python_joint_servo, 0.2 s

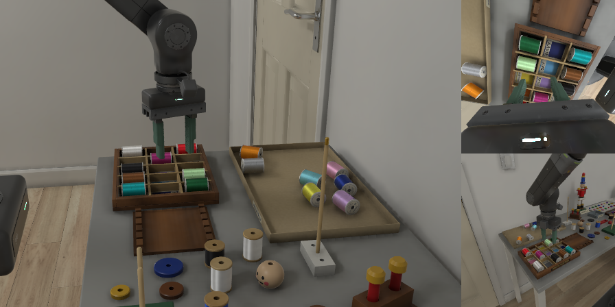R joints -9 30 102 0 48 83, 469 1 77, 0 0 -100, -96 -28 0, 50. Torso joints 349. Base. Camera 357 -985 471, 20 90 -38, 98 -22 1
arm.servo_j([-0.159, 0.516, 1.784, 0.005, 0.843, 1.446])
arm.gripper.move(0.050)
torso.move(0.349)
base.move(0.000, 0.000, 0.000)

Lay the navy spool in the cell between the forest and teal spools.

arm.servo_j([-0.104, 0.596, 1.629, 0.002, 0.910, 1.183])
